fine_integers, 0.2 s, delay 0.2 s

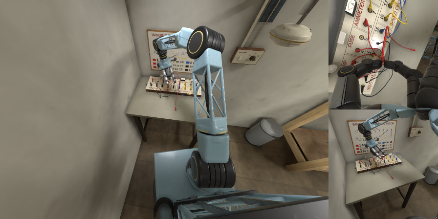R 807 60 157, -25 -24 -94, -96 -4 27, 3, tips 0 -15 159, 30 127 155, 0 11 161, -30 126 155. Base. Camera 12 194 787, 58 -7 -81, -12 -99 0
80662,5984,15726,20403,-19000,-247,252,0,-1509,15931,3034,12668,15513,0,1073,16058,-3034,12641,15540,0,0,0

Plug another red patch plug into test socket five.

83449,2749,13982,21946,-16178,3671,0,0,-40,14878,3034,12614,15524,0,-1117,14545,-3034,12560,15589,-4,0,-5
